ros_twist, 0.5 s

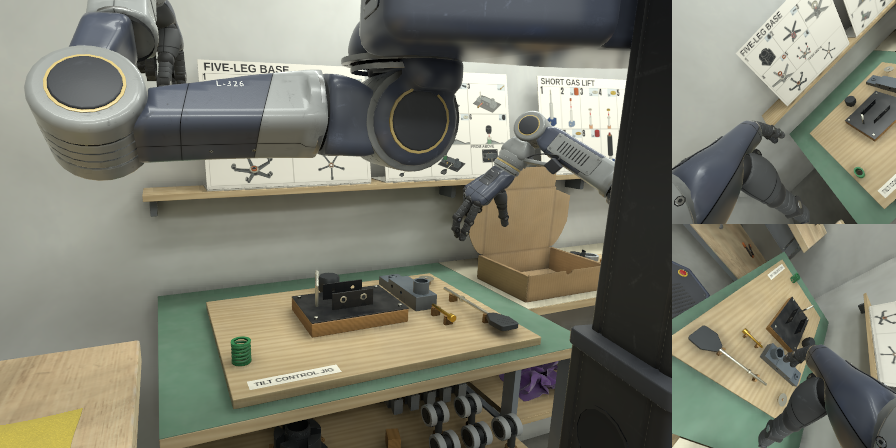R 529 -134 207, 30 -13 -95, -14 97 -17, 96, tips 15 -12 123, 24 105 124, 6 106 125, -10 40 66, -21 39 59. L 338 493 477, 0 0 -100, -100 0 0, 96, tips 15 12 123, 24 -105 124, 6 -106 125, -10 -40 66, -22 -39 60. Base. Camera -419 366 448, 96 -16 -22, -17 -99 1

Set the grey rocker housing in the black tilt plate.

right_twist: {linear: {x: -0.113, y: -0.034, z: -0.114}, angular: {x: 0.16, y: 0.44, z: 0.04}}
right_gripper: {position: 0.096}
right_thumb: {thumb_x: 0.000, thumb_y: 0.000, thumb_z: 0.000}
right_index: {index_x: 0.000, index_y: 0.000, index_z: 0.000}
right_middle: {middle_x: 0.000, middle_y: 0.000, middle_z: 0.000}
right_ring: {ring_x: 0.000, ring_y: 0.000, ring_z: 0.000}
right_little: {little_x: 0.000, little_y: 0.000, little_z: 0.000}
left_twist: {linear: {x: 0.000, y: -0.001, z: 0.000}, angular: {x: 0.00, y: 0.00, z: 0.00}}
left_gripper: {position: 0.096}
left_thumb: {thumb_x: 0.000, thumb_y: 0.000, thumb_z: 0.000}
left_index: {index_x: 0.000, index_y: 0.000, index_z: 0.000}
left_middle: {middle_x: 0.000, middle_y: 0.000, middle_z: 0.000}
left_ring: {ring_x: 0.000, ring_y: 0.000, ring_z: 0.000}
left_little: {little_x: 0.000, little_y: 0.000, little_z: 0.000}
cmd_vel: {linear: {x: 0.000, y: 0.000}, angular: {z: 0.000}}
